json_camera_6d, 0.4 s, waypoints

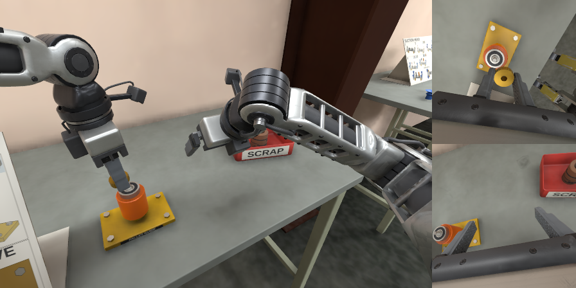R -3 -1 471, -32 29 90, 89 -24 39, 110. L -180 62 395, 7 81 58, 62 42 -66, 33. Base. Camera 413, 0 -85 -53
{"right": {"position": [-0.003, -0.001, 0.471], "rotation": [-0.328, -0.928, 0.179, 0.890, -0.240, 0.389], "gripper": 0.110}, "left": {"position": [-0.180, 0.062, 0.395], "rotation": [0.783, -0.404, 0.473, 0.619, 0.422, -0.663], "gripper": 0.033}, "base": [0.000, 0.000, 0.000]}

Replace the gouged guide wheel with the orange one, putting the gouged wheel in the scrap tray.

{"right": {"position": [-0.003, 0.000, 0.471], "rotation": [-0.328, -0.928, 0.178, 0.889, -0.240, 0.390], "gripper": 0.110}, "left": {"position": [-0.182, 0.062, 0.427], "rotation": [0.787, -0.327, 0.524, 0.617, 0.416, -0.668], "gripper": 0.000}, "base": [0.000, 0.000, 0.000]}
